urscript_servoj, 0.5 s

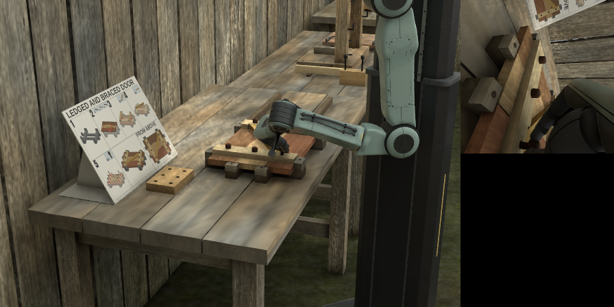R joints 47 -14 124 -60 -101 16, 105 -315 91, -72 4 -70, -9 -99 4, 4, tips 20 39 149, 21 72 150, 8 54 76, -13 52 68. Torso joints 670. Base. Camera 1823 847 870, -73 -58 -36, -62 79 -1
servoj([0.8194, -0.2377, 2.1565, -1.0416, -1.7677, 0.2708])
rq_move(246)
set_thumb([0.020, 0.039, 0.149])
set_index([0.021, 0.072, 0.150])
set_middle([0.008, 0.054, 0.076])
set_ring([-0.013, 0.052, 0.068])
set_torso([0.670])
set_base([0.000, 0.000, 0.0000])

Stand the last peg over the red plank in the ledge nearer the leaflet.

servoj([0.8212, -0.2387, 2.1547, -1.0399, -1.7652, 0.2723])
rq_move(223)
set_thumb([0.020, 0.032, 0.148])
set_index([0.020, 0.080, 0.149])
set_middle([0.008, 0.053, 0.080])
set_ring([-0.013, 0.050, 0.073])
set_base([0.000, 0.000, 0.0001])
